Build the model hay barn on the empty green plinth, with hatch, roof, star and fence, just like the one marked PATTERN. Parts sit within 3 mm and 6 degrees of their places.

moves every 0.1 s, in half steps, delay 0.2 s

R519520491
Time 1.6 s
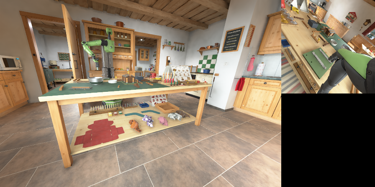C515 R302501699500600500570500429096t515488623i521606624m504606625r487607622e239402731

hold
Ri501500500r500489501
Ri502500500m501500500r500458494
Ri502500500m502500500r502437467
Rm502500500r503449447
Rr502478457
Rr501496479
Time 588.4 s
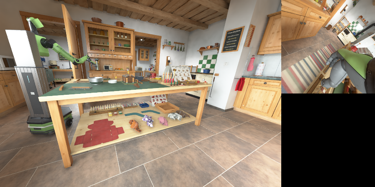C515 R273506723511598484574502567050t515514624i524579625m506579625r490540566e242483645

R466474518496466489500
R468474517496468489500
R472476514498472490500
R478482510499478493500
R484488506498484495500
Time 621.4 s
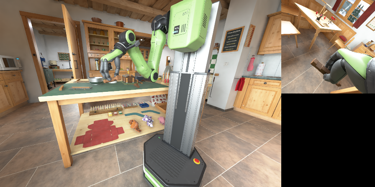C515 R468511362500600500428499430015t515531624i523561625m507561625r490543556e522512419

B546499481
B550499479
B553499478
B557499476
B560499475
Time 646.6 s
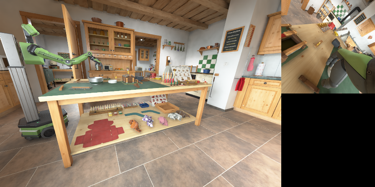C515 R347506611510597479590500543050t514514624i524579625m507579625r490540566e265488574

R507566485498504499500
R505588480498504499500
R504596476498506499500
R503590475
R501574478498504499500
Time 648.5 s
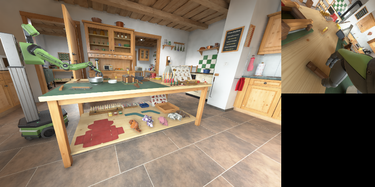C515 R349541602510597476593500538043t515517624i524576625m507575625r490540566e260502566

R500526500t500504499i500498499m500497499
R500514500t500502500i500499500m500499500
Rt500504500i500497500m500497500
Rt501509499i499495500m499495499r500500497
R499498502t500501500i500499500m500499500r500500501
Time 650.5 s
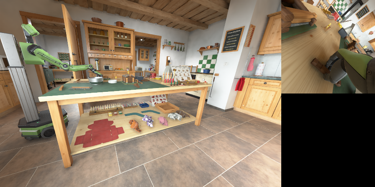C515 R349549602509597477592500538015t515531624i524561625m506562625r490540562e259503566

Rr500501497
R500498500
R500492500
R500482500r500501498
R500468500498500499500
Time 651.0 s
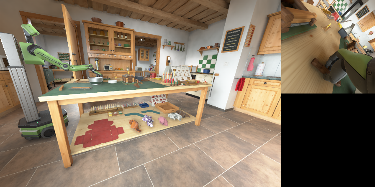C515 R349549602509597477592500538015t515531624i524561625m506562625r490541558e259503566

R502452501
R508432501501502498500
R516414498504506495500
R524402495510512492500
R530398492513514491500
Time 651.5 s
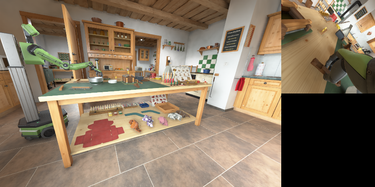C515 R351535602511597478593498536015t515531624i524561625m506562625r490542556e261500566

R532398482515516491500
R533406466512518492500
R533424440509522495500
R531446417504524502500
R525470401498522505500
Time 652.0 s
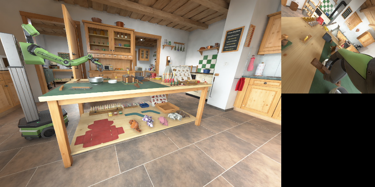C515 R359512597515598486597488523015t515531624i524561625m506562625r490542556e266491565

R518486396493522506500
R511498393491520509500
R506500393491520511500
R501500404491518509500
R498500420494516508500
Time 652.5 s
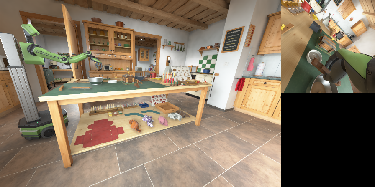C515 R364506571506598480600494503015t515531624i524561625m506562625r490542556e271484556

R496500441495512506500
R497500463497508503500
R497500481
hold
hold
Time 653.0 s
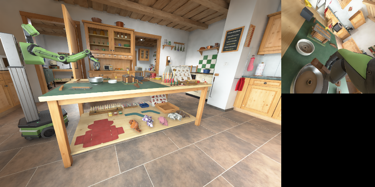C515 R363506555498597476600500492015t515531624i524561625m506562625r490542556e272481548

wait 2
B500500502
hold
B501500505
B505500514
B511500530
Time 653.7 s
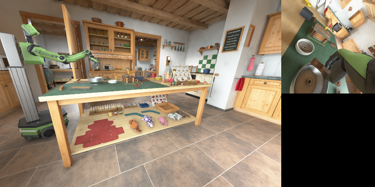C515 R363506555499597476600500492015t515531624i524561625m506562625r490542556e272481548

R501500507 B518501546
B523501559
R499500508 B526502567
B527502571
B527502571
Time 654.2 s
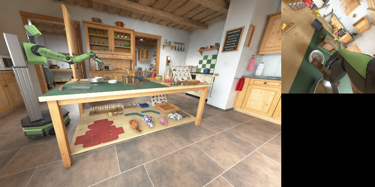C515 R367506587502597476600500505015t515531624i524561625m506562625r490542556e277481569

B525502565
B522501557
B517501543
R500498496 B511501529
B505500513
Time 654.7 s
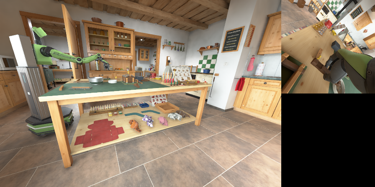C515 R361506655508597477595500530015t515531624i524561625m506562625r490542556e279481616

R503498493
R502498495
Rt503516495i497491497m500493498r500501500
hold
hold
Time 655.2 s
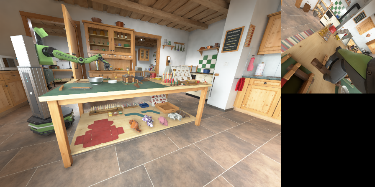C515 R359506663508597477594500533015t515531624i524561625m506562625r490542556e279481620

hold
hold
B500500504
B500500515
B500500527
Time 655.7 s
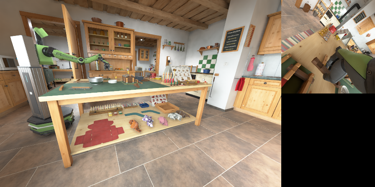C515 R359506663508597477594500533015t516531624i523562625m506561625r490543556e279481620

R497500503t501516495 B500500528
hold
R501500498
hold
hold
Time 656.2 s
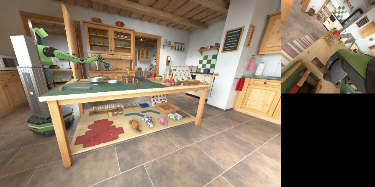C515 R353506677510597478592500540015t516531624i523561625m506561625r490543556e276481628

R499498502
hold
hold
Rt500516495i500491498
hold
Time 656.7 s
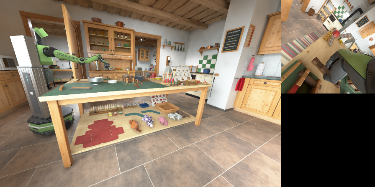C515 R354506676510597478592500539015t516531624i523561625m506561625r490543556e276481627

hold
hold
R500502500
R500510500e500510500
R500514500e500516500
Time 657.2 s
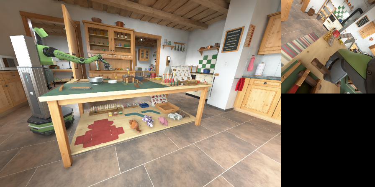C515 R354506676510597478592500539015t515531624i524561626m506562626r490543556e276481627

R498510499
hold
hold
hold
hold
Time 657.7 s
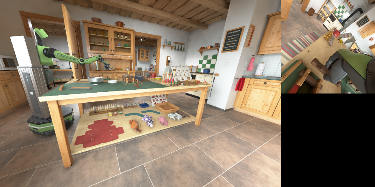C515 R354508676510597478592500539015t515531624i524561626m506562626r490543556e276483627

R500512500
R501528498498502499500
R502552495
R505570494498502499500
R505580489498502499500
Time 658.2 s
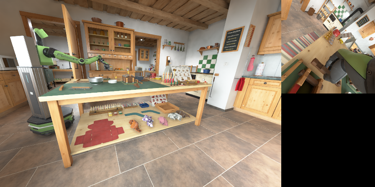C515 R354511675510597477592500539015t515531624i524561626m506562626r490543556e276484627

R503576488498502499500
R501558487498502499500
R500538491
R500518496
R501506498500500500500
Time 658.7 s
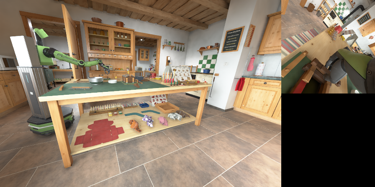C515 R355530672510596475593500537015t515531624i524561626m506562626r490543556e274491624

R500498500
hold
hold
hold
Rt502516495i498491497
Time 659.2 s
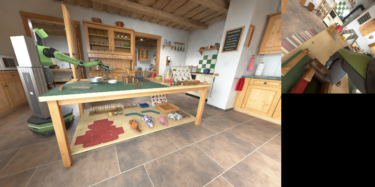C515 R355532672510596475593500537015t515531624i524561626m506562626r490543556e274492624

hold
hold
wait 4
R497506501
R497514501500498500500
R497516501
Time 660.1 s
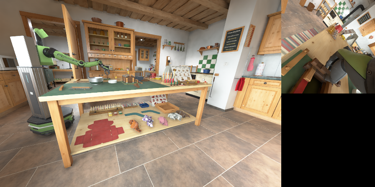C515 R355532672510596475593500537015t515531624i524561626m506561626r490543556e274492624

R498512499
R500510500
R500508500
R499504502
hold
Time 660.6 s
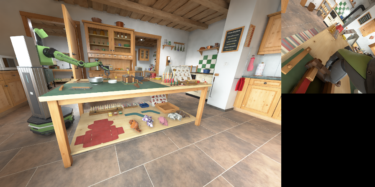C515 R355535672510596475593500537015t515531624i524561626m506562626r490543556e274493624

hold
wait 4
Rt501508498i499496499m500496499
Rt500499500i500499500m500499500
Rt500498500i500502500m500502500
R500502500t500498500i500503500m500503500
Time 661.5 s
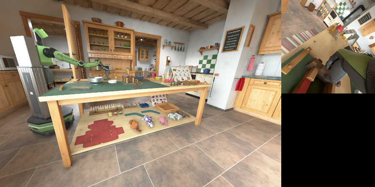C515 R355535672510596475593500538017t515530624i523562626m506562626r490543556e274493624

Rt500497500i500504500m500504500
Rt500493500i500508500m500508500r500499502
Rt500495500r500498506
Rm500504500r500497507
Rr500498506
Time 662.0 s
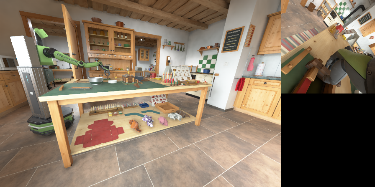C515 R355536672510596475593500538029t515524624i523568626m506568626r490542557e274493624

Ri500500499m500500499r500499504
R498492499
R498482499r500500502
R500468500
R500450500
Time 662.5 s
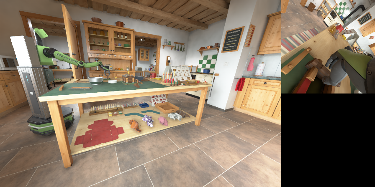C515 R355534672510596475593500537033t515523624i523570625m506571625r490540565e274493624

R500446500
R501456498500500500500
R499474497
R500488500
hold
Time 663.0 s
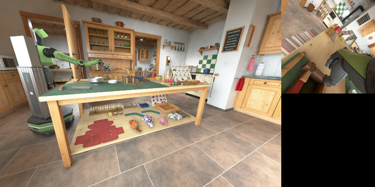C515 R355523672510596474593500537033t515523624i523571625m506571625r490540566e275489624

hold
hold
hold
R498500499
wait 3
R491500509500498500500
R479500521500494500500
R462500540501488498500
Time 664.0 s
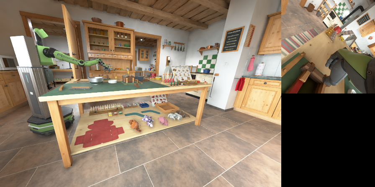C515 R354523673510596474593500538033t515523624i523571625m506571625r490540566e275489625

R449498554501484498500
R433498566501478498500
R419498573501476498500
R410498574503476499500
R408498568504476500500
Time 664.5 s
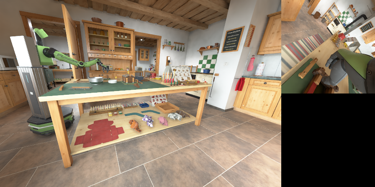C515 R340523687516596477585498552033t515523624i523571625m506571625r490540566e270496628

R406498563504476500500
R401498559504476500500
R397496553504476500500
R395494547506476501500
R394492540506476501500
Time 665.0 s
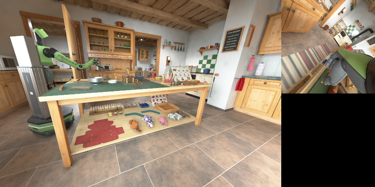C515 R315522703521597485572495569033t515523624i523571625m506571625r490540566e260506632

R392490535508476501500
R388490529507478503500
R389488523507478503500
R388486515509478504500
R387484508511478505500
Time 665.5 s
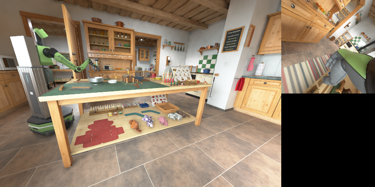C515 R287520712522598497556490583033t515523624i523571625m506571625r490540566e249515634

R386480499511478505500
R389478494511478505500
R390476486513480506500
R392474478513480506500
R393472470515480507500
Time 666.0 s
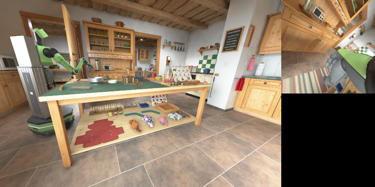C515 R258515712518598511539483590033t515523624i523571625m506571625r490540566e234524634

R398470463515480507500
R411472460514484508500
R425474462512488508500
R447480472508490506500
R467488481505494502500
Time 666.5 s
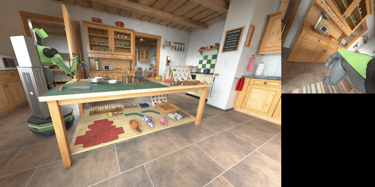C515 R234507703510596526526472592033t515523624i523571625m506571625r490540566e219530632

R483494490
hold
R497500501499500502500
hold
hold
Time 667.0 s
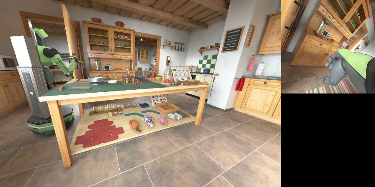C515 R229505700508595529524470592033t515523624i523571625m506571625r490540566e215531631

B497500501
B493500504
B487500508
B482500512
B477500515
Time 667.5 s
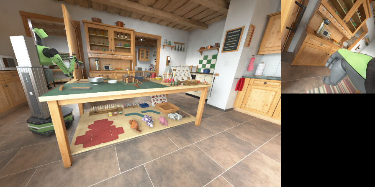C515 R227506698507596529523470593033t515523624i523571625m506571625r490540566e214531630

B472500518
B466499521
B461499524
B457499525
B453499527
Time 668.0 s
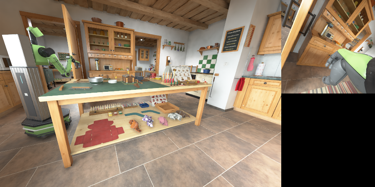C515 R216506688505596529517470594033t515523624i523571625m506571625r490540566e207531618

B448499531
B444498534
B440498537
B437498538
R500500500 B434498539
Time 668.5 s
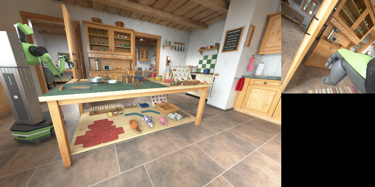C515 R200505669502595530507470595033t515523624i523571625m506571625r490540566e199531601

B431497541
B429497543
B427497543
B426497544
R500500500 B424497545
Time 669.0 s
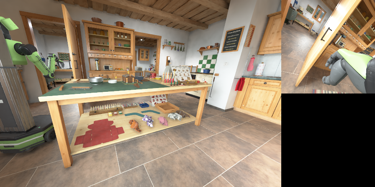C515 R178505636497595530491470595033t515523624i523571625m506571625r490540566e188531566

B423497545
B422496546
B422496547
B422496546
B423497544
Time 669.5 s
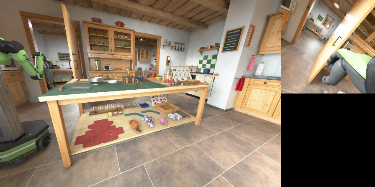C515 R162505598492595529475470592033t515523624i523571625m506571625r490540566e184531532

B425497544
B426497544
B427497544
B428497542
B431497541
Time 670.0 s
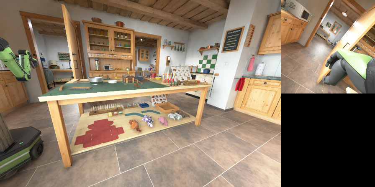C515 R154506564488595527462470587033t515523624i523571625m506571625r490540566e185531504

B434497539
B438497537
B441497534
B445498531
R500500500 B448498528
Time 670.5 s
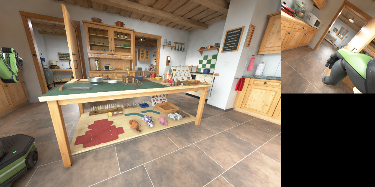C515 R150505525484595525448470580033t515523624i523571625m506571625r490540566e191531469

B453498527
B457498526
B462499521
B466499518
R502500501 B472499515
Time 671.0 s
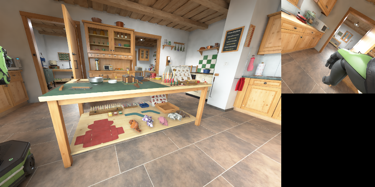C515 R151505501481595523440470575033t515523624i523571625m506571625r490540566e198531449

B477499513
B482499509
B487499506
B493499504
hold
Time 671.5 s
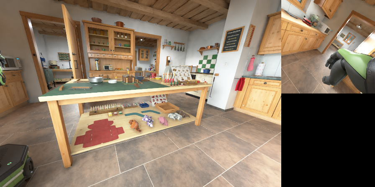C515 R153505490480595522437470572033t515523624i523571625m506571625r490540566e201531441

hold
hold
hold
hold
hold
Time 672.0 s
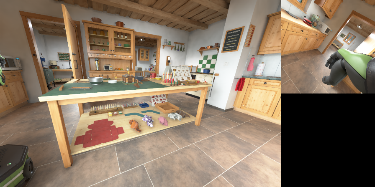C515 R153505489480595522437470572033t515523624i523571625m506571625r490540566e202531439

hold
hold
hold
B499500500
B496500503
B492500506
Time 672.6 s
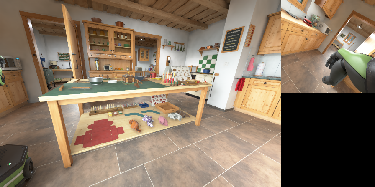C515 R153505489480595522437470572033t515523624i523571625m506571625r490540566e202531439

B486500510
B481500512
B475500515
B471500518
B466500523
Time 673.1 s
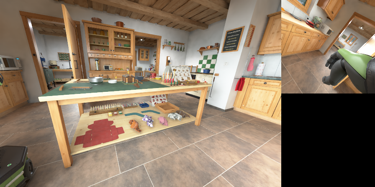C515 R152506482479596521434470569033t515523624i523571625m506571625r490540566e203531433

B461500527
B456499531
R501498498 B452499535
B449499539
B445499542
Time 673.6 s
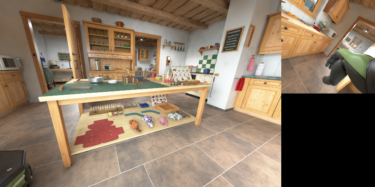C515 R154506461477595519427470561033t515523624i523571625m506571625r490540566e211531417

B441498547
R501500498 B437498551
B434497553
R501500498 B432497555
B430497557
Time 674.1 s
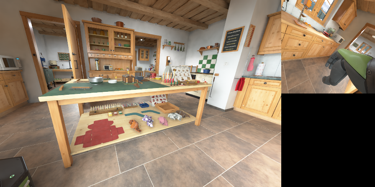C515 R161506429474595515418470548033t515523624i523571625m506571625r490540566e225531394

B428496558
B426496560
B424496560
B424496560
B423496562
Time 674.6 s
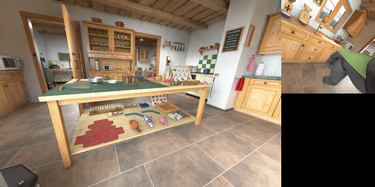C515 R176506391472595509409470530033t515523624i523571625m506571625r490540566e247531370

B422495563
B422495563
B423495561
B424496559
B426496558
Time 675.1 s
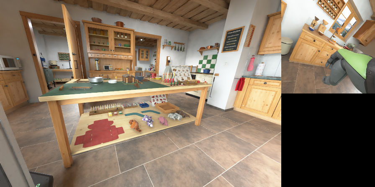C515 R202505355470595502405470508033t515523624i523571625m506571625r490540566e275531351

B427496558
B428496558
B430496555
B433496553
B436496550
